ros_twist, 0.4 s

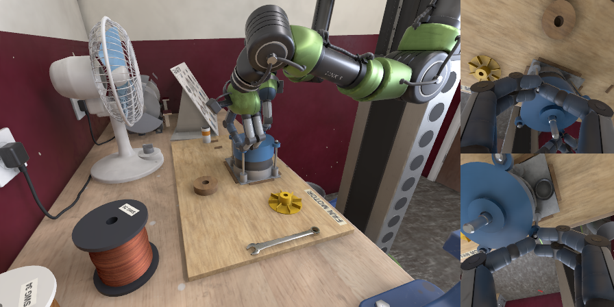R 455 44 110, 1 4 -100, -31 -95 -4, 0, tips 0 -11 127, 12 9 130, -12 2 128. L 558 132 111, 0 -4 -100, 26 -96 4, 0, tips 0 11 128, 12 -4 129, -12 -9 131. Base. Camera 722 562 322, -27 -86 -44, -95 32 -3

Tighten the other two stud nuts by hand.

right_twist: {linear: {x: 0.002, y: -0.010, z: 0.002}, angular: {x: 0.02, y: 0.00, z: 1.65}}
right_gripper: {position: 0.001}
right_thumb: {thumb_x: 0.000, thumb_y: -0.006, thumb_z: 0.003}
right_index: {index_x: 0.000, index_y: -0.008, index_z: 0.000}
right_middle: {middle_x: 0.000, middle_y: 0.002, middle_z: 0.003}
left_twist: {linear: {x: -0.008, y: 0.006, z: 0.002}, angular: {x: 0.01, y: -0.01, z: 1.65}}
left_gripper: {position: 0.001}
left_thumb: {thumb_x: 0.000, thumb_y: 0.006, thumb_z: 0.005}
left_index: {index_x: 0.000, index_y: 0.004, index_z: 0.004}
left_middle: {middle_x: 0.000, middle_y: 0.013, middle_z: 0.000}
cmd_vel: {linear: {x: 0.000, y: 0.000}, angular: {z: 0.000}}
